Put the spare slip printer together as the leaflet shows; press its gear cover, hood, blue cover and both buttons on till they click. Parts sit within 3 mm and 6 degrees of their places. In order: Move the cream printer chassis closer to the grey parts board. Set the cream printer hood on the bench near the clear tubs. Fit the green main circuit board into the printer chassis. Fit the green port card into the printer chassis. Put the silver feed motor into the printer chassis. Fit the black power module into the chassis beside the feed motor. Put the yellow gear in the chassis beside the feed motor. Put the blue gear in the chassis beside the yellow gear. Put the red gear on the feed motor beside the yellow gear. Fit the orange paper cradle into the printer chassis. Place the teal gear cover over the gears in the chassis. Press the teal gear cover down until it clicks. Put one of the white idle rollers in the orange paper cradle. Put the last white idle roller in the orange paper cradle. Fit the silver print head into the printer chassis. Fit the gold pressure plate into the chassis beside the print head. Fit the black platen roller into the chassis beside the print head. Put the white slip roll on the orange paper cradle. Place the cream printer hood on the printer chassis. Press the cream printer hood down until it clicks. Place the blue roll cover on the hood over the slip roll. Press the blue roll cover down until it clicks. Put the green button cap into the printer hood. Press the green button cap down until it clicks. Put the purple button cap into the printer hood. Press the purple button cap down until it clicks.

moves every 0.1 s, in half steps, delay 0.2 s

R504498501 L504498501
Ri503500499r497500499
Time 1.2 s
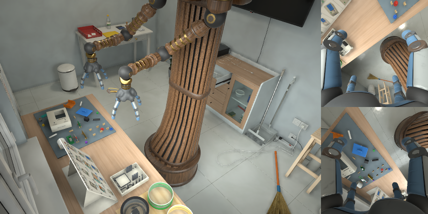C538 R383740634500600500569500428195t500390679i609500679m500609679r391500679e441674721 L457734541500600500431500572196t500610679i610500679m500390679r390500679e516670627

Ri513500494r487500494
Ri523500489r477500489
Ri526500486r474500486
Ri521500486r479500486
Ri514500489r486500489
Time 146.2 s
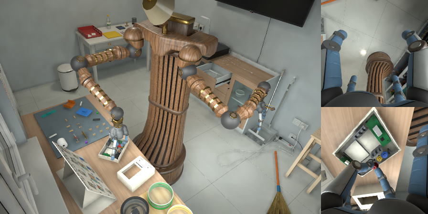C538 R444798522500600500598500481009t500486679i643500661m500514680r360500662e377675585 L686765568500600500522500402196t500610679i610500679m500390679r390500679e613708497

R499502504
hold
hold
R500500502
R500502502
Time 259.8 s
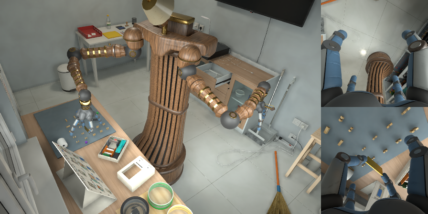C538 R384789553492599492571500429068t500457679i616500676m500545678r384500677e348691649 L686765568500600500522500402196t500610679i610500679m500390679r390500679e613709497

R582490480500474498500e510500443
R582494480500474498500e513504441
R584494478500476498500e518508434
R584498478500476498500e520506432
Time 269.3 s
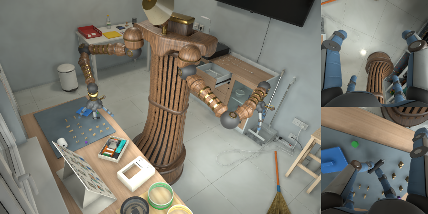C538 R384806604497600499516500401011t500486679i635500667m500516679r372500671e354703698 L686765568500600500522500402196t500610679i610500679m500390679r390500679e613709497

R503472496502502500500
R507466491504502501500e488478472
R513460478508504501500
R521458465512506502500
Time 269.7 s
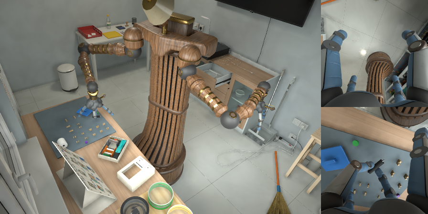C538 R385802603497600500515501401011t500486679i635500667m500516679r372500671e354701697 L686765568500600500522500402196t500610679i610500679m500390679r390500679e613709497

R529462452514508502500
R532470444516510502500
R535476442518510501500
R537482441520510501500e494500372
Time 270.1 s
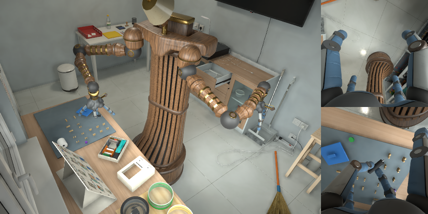C538 R390793594496599510510510401011t500486679i635500667m500516679r372500671e349697681 L686765568500600500522500402196t500610679i610500679m500390679r390500679e613709497

R537486439520510501500e503500371
R537490439518510501500e512506378
R537494439518510499500e519512386
R535494438518510499500t500505497m500494497r502500501e524510390
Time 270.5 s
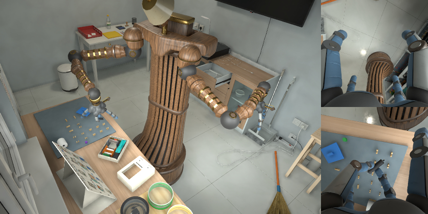C538 R398789580496597525502525403011t500486679i635500667m500516679r372500671e348698653 L686765568500600500522500402196t500610679i610500679m500390679r390500679e613709497

R535496438518510499500e529512395
R537498439518510499500e535514398
R537500439518510499500e541514401
R537500439516510498500e545494399
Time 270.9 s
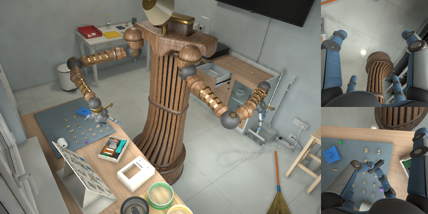C538 R406788566500592540494540408011t500486679i635500667m500516679r374500672e353700629 L686765568500600500522500402196t500610679i610500679m500390679r390500679e613709497

R535502438516510498500e549478398
R535500438516510498500e554494405
R537502441517512496500e557506415
R535506440519512497500e565498413
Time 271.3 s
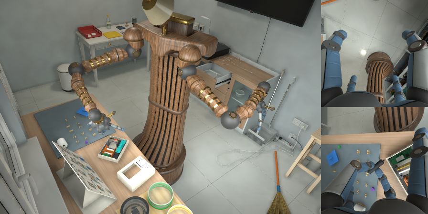C538 R415788552505585553488553416011t500486679i635500667m500516679r374500672e363699606 L686765568500600500522500402196t500610679i610500679m500390679r390500679e613709497

R533508440517510496500e571504413
R535512442515508496500e573524426
R529520452514508498500e571534440
R524526461510508497500e566534447
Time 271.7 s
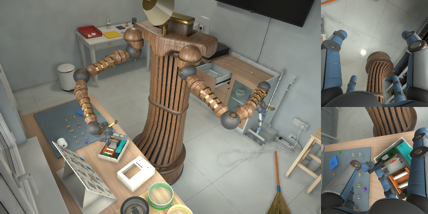C538 R423789538513576564483565426011t500486679i635500667m500516679r374500672e376700587 L686765568500600500522500402196t500610679i610500679m500390679r390500679e613709497

R516528476506506499500
R508526489502502498500
R503524496500500500500
R502518502
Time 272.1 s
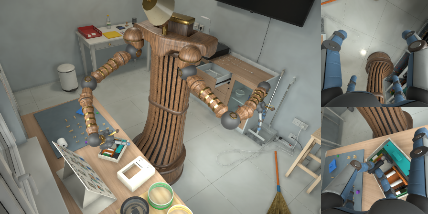C538 R428795530518570569480572433011t500486679i635500667m500516679r374500672e390707576 L686765568500600500522500402196t500610679i610500679m500390679r390500679e613709497

R499508504
hold
hold
hold
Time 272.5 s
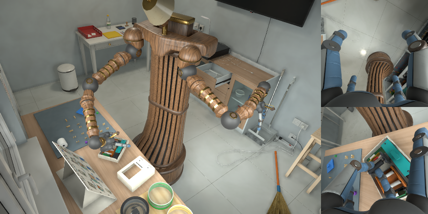C538 R428798530517570569481572433011t500486679i635500667m500516679r374500672e392710575 L686765568500600500522500402196t500610679i610500679m500390679r390500679e613709497

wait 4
R499502504
R499506504
hold
hold
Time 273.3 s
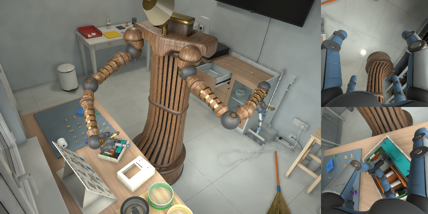C538 R428799530517570569480571433011t500486679i635500667m500516679r374500672e392710575 L686765568500600500522500402196t500610679i610500679m500390679r390500679e613709497

R499500504
R499502504
hold
hold
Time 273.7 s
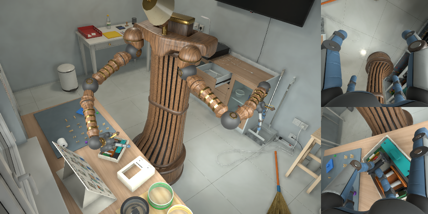C538 R428799530517570569480571433011t500486679i635500667m500516679r374500672e392710576 L686765568500600500522500402196t500610679i610500679m500390679r390500679e613709497

R502502502
Rt500504498m500496498
Rt500502499m500499499
R502500502500502500500t500499500m500501500
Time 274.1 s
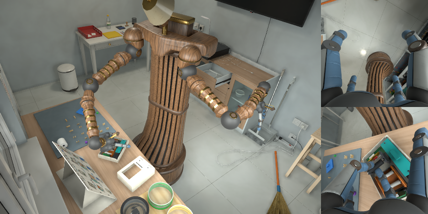C538 R428800530517570569481572433011t500485679i635500667m500516679r374500672e393710575 L686765568500600500522500402196t500610679i610500679m500390679r390500679e613709497

Rm500501500
R499500504t500498500m500502500
Rt500498500m500503500
Rt500494500i502500499m500505500r496500498
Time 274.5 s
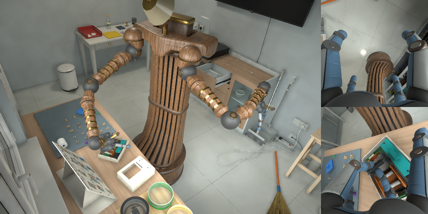C538 R428800530518570570480572433014t500484679i635500667m500517679r374500672e393711575 L686765568500600500522500402196t500610679i610500679m500390679r390500679e613709497

Ri506500495r489500492
Ri507500495m500502500r486500490
Rt500499500i505500496r487500490
R500496502i505500495r490500493
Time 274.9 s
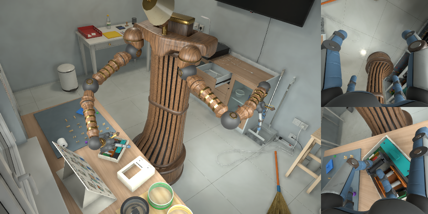C538 R428800530518570569480572433024t500478679i637500665m500522679r367500668e393711575 L686765568500600500522500402196t500610679i610500679m500390679r390500679e613709497

R500488502i505500496r494500495
R495478503498500500500
R471470506494504501500i505500496
R443470506487512504500t500498500i504500496m500502500r499500499e449466533
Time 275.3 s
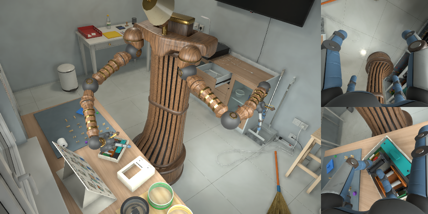C538 R428797530518570569480571433025t500478679i642500661m500522679r355500658e391709576 L686765568500600500522500402196t500610679i610500679m500390679r390500679e613709497

R410474507479518507500t500492500i502500498m500508500e427460556
R388480508473522508500t500487500m500513500e416462575
R379486509470526510500t500484500m500517500e419466583
R377490510472526512500e429472585
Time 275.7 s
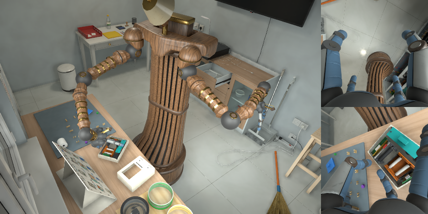C538 R413793530521579558470562427034t500473679i646500658m500526679r354500658e380703584 L686765568499600500522500402196t500610679i610500679m500390679r390500679e613709497

R378492508472524514500e439474582
R379494509471524516500e448476577
R379496509473524518500e456480577
R377498510475524519500e463484573
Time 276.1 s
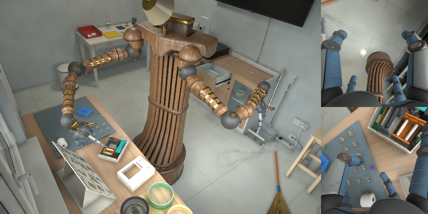C538 R385791531521591535450541424062t500459679i646500658m500540679r354500658e364696604 L686765568499600500522500402196t500610679i610500679m500390679r390500679e613709498

R379500511475526521500e468486570
R381500509475524521500e473486563
R390502508479522521500e481488550
R404504508481520519500
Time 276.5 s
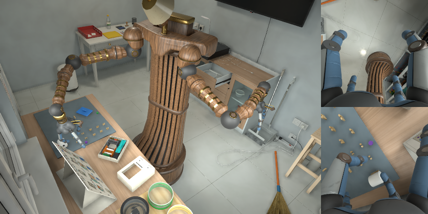C538 R358792532512598513431518430062t500459679i646500658m500541679r354500658e355692621 L686765568499600500522500402196t500610679i610500679m500390679r390500679e613708498

R435510505486514514500
R467518503493508509500
R488512502
hold
